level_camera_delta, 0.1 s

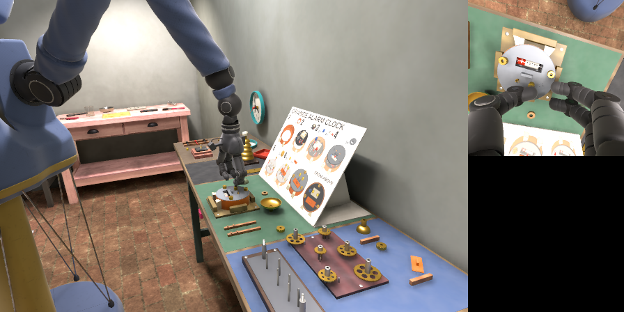R -27 409 964, -2 100 5, -47 -6 88, 20, tips 0 -26 166, 15 17 160, -15 16 160. Base. Camera 1281, -2 32 95, 100 6 0

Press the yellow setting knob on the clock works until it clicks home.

R481492541501490499497t500506495i500500500m500499500 B500500500
